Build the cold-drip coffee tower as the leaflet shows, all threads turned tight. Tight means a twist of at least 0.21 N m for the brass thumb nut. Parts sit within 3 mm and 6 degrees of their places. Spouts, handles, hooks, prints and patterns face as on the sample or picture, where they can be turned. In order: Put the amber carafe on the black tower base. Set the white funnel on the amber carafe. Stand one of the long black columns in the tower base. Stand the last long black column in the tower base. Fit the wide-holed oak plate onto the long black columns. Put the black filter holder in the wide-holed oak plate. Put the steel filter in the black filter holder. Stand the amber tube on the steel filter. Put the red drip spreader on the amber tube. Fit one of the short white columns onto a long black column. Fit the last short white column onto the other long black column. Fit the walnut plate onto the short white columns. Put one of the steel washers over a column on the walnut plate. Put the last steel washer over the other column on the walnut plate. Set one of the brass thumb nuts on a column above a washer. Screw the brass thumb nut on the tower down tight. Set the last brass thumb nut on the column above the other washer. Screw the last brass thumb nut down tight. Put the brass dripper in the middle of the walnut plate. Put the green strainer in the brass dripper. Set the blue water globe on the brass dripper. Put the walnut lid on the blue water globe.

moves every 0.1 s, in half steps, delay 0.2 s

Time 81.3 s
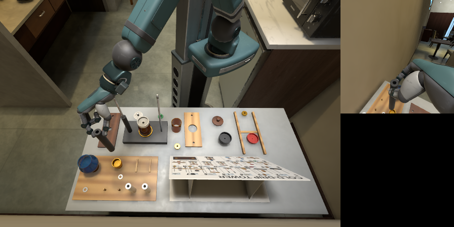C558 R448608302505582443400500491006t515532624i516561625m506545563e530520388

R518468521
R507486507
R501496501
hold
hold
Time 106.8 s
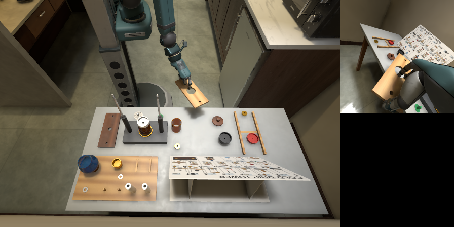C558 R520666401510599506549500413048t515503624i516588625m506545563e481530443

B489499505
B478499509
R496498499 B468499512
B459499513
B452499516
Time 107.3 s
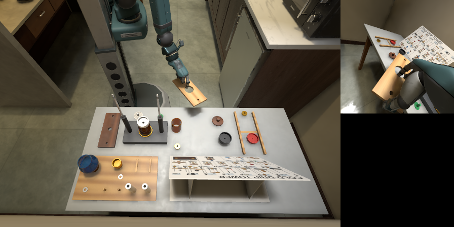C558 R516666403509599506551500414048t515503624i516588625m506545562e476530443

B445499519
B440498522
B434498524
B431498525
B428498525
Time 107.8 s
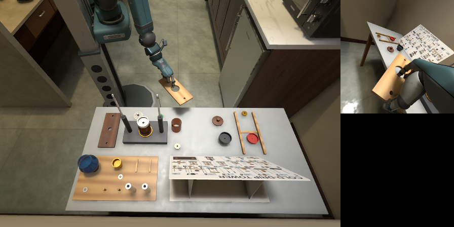C558 R495666404509599507557500418048t515503624i516588625m506545562e453530441

B428498527
R501500501 B428498526
Rt503530498 B429498526
B431498525
R500498500 B436499523
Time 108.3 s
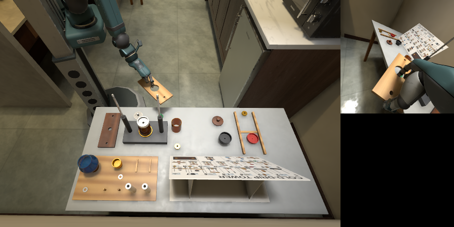C558 R467666404508599507565500424048t515503624i516588625m506545562e421530437

B441499521
B448499519
B454499517
R500500500 B463500513
B471500510
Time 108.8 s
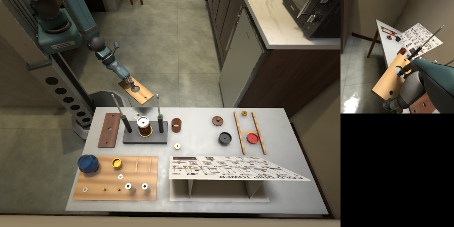C558 R441666401508599508571500430048t516503625i516588625m506545562e393530430

B481500507
B490500504
hold
hold
hold
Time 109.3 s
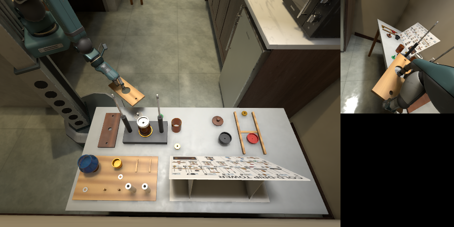C558 R430666398508599508574500432048t516503625i516588625m506545562e381530426

hold
hold
hold
hold
R500498500
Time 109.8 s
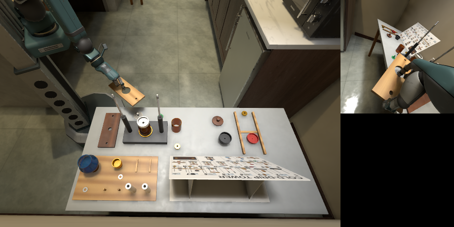C558 R431666399507599508574500432048t516503625i516588625m506545562e381530426

R504488493496496501500
R509474486491490503500
R514456475484484504500
R519442465479478504500
R525430456476476507500
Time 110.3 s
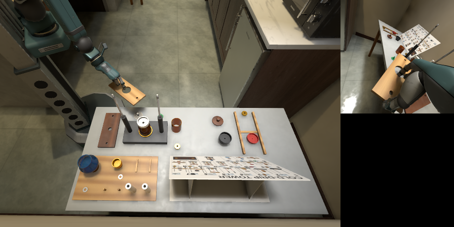C558 R432664397506600506576499435048t516503625i516588625m506545562e380529427

R527422451474474508500
R529418447473474507500
R529416444473476507500
R529414441473476507500
R530414440472478508500
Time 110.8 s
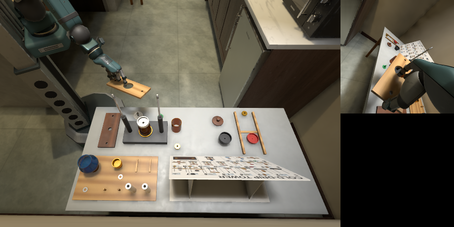C558 R438646385501599486588492454048t516503625i516588625m506545562e371522431

R530416437472478508500
R529420432472480508500
R528426428470480510500
R525430425470480510500
R523438424469480511500
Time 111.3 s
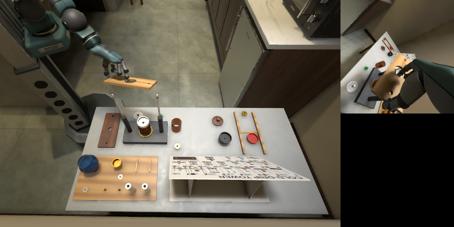C558 R446624368499592462596490475048t516503625i516588625m506545562e365519434

R521446427469482511500
R516458431472484511500
R515466435473486510500
R509476444479490507500
R508482453487496504500
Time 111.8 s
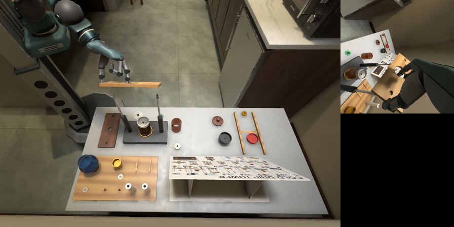C558 R452608349499579439600496494048t516503625i516588625m506545562e366521430

R505490473
Rt503530497i501471497
R500498500499500499500
R499500501
hold
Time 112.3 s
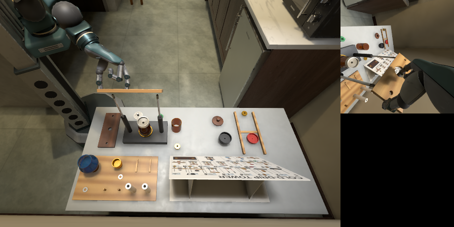C558 R454604339499573431600500498048t516503625i516588625m506545562e368523426

Rt502526498i501474498
R501508501t501520499i501480499
R500518500t500516500i500483500
R500522494t500513500i501486500
R500520486500502500500t500512500i501488500
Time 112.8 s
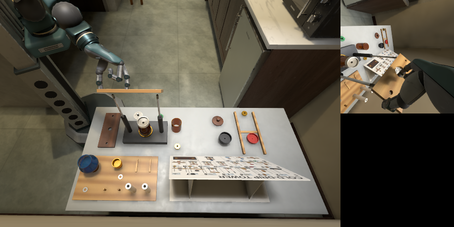C558 R454605339499572431600500498048t517504625i515589625m506545562e368523426

R500518483t500510500i501489500
R502518484500502500500t499509500i500490500
R500520489i500491500
R500518492t499509500i500492500m500500501
R499510496t500508500
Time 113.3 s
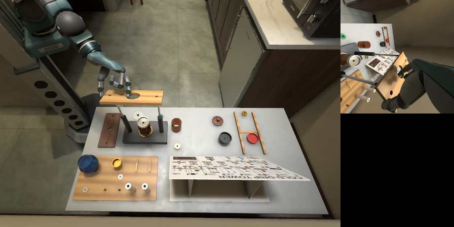C558 R454610336498572431600500497050t517502624i515589625m506545562e371525423

Rm500499502
Ri500492500
Rm500499502
Rt500510500i501490500
Rt500519500i501482500
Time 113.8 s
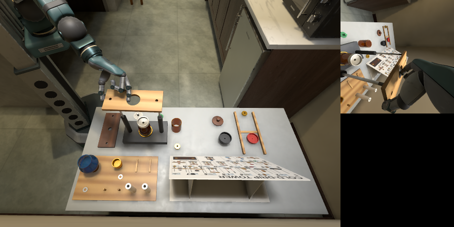C558 R454612334498572431600500497050t516502624i515589625m506545564e372526422

Rt501529498i502473498
Rt501530498i502471497m500501499
Rm500501498
hold
Rt501530497
R500496500m500500499
R500476500
R500450497
R496424490500502500500
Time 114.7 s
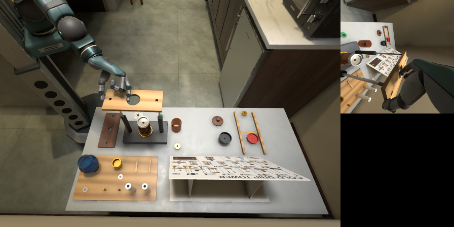C558 R454612334498572431600500497048t515504624i515589625m506545563e372526422

R493414479501504499500
R488432465501506499500
R484458455501508499500
R484492452503508500500
R486516457503508500500
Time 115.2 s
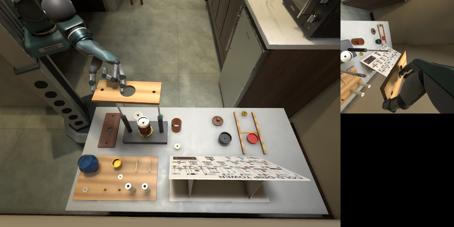C558 R452596330496573431600500494048t515504624i515589625m506545563e368524424

R492538474
R499550496
R508552526500496500500
R518546547501494499500
R521534555501492499500
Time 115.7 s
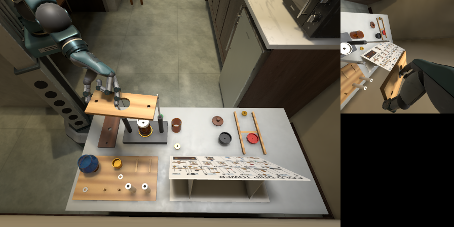C558 R449601322492574433599500489048t515504624i515589625m506545563e370527419

R516522548501492499500
R510510530
R504504513
hold
hold
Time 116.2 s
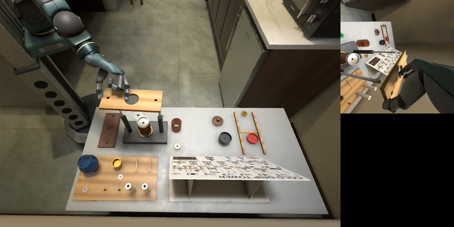C558 R453609333496574433600500494048t515504624i515589625m506545563e371526422

hold
hold
hold
R500500500500500500500
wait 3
R500500514499498499500
R500500528496496499500
R500500537496494499500
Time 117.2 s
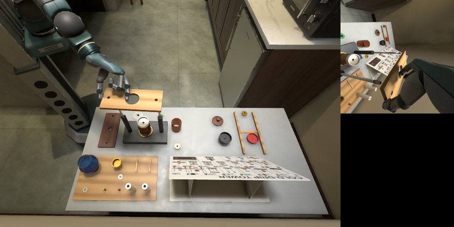C558 R453609333496574433600500494048t515504624i515589625m506545563e371526422

R500502537496494499500
R500510525
R500514514499498499500
R501512507500498500500
hold
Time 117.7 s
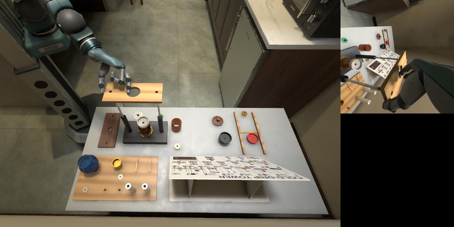C558 R453610341500572431600499499048t515504624i515589625m506545563e369524426

hold
R500498500
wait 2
R500500500
R500504500
R501508499
R500508500
